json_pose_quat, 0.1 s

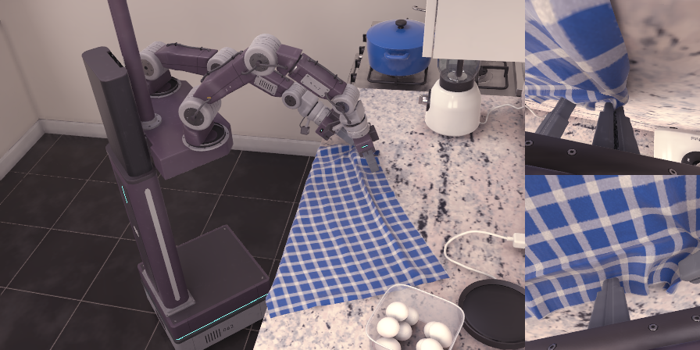R 440 -542 16, 29 -14 -95, 42 91 0, 0. L 470 -446 26, 46 -71 -53, 84 54 1, 2. Camera -449 -1647 1139, 33 71 -62, 87 -49 -10
{"right": {"position": [0.440, -0.542, 0.016], "rotation": [0.156, 0.210, 0.965, -0.036], "gripper": 0.000}, "left": {"position": [0.470, -0.446, 0.026], "rotation": [0.428, 0.419, 0.766, -0.230], "gripper": 0.002}}

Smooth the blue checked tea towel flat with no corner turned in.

{"right": {"position": [0.440, -0.541, 0.013], "rotation": [0.154, 0.210, 0.965, -0.035]}, "left": {"position": [0.472, -0.443, 0.027], "rotation": [0.423, 0.419, 0.771, -0.228], "gripper": 0.000}}
